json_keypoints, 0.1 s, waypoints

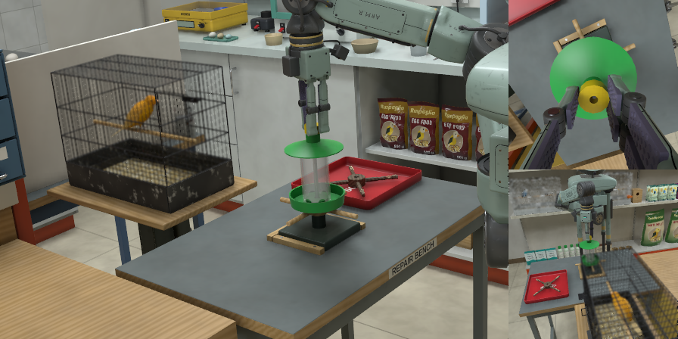R 729 -111 238, 0 0 -100, -94 35 0, 30. Base. Camera -331 1054 701, 69 -65 -33, -71 -70 -9
{"arm": {"points": [729.5, -110.2, 358.0, 752.7, -119.4, 238.0, 706.1, -102.1, 238.0]}, "base": [0.0, 0.0, 0.000]}

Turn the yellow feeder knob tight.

{"arm": {"points": [727.8, -111.2, 356.1, 744.1, -123.8, 236.2, 712.0, -99.8, 236.1]}, "base": [-0.5, 0.3, 0.000]}
